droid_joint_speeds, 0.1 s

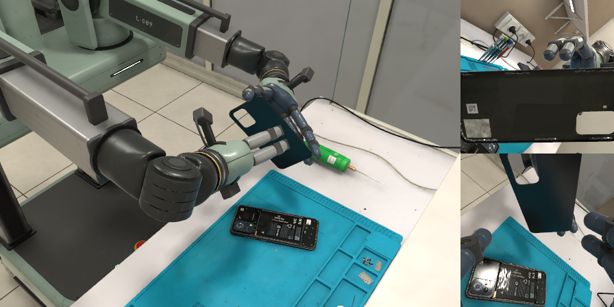R joints 4 92 225 64 -105 -43, 651 -4 186, -17 88 -44, 72 41 55, 84, tips 0 -51 146, 12 50 147, -12 50 147. L joints 13 78 58 100 -66 30, 656 80 182, 62 -78 8, -58 -39 71, 126, tips 0 88 137, 12 -81 142, -12 -86 140. Torso joints 506. Camera 965 -451 648, -47 59 -65, 78 63 0

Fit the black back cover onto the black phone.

[0.00, 0.00, 0.000, 0.00, 0.00, 0.00, 0.33, 0.000, 0.000, 0.000, 0.000, 0.000, 0.000, 0.000, 0.000, 0.000, 0.00, 0.00, 0.000, 0.00, 0.00, 0.00, 0.00, 0.000, 0.000, 0.000, 0.000, 0.000, 0.000, 0.000, 0.000, 0.000, 0.000]
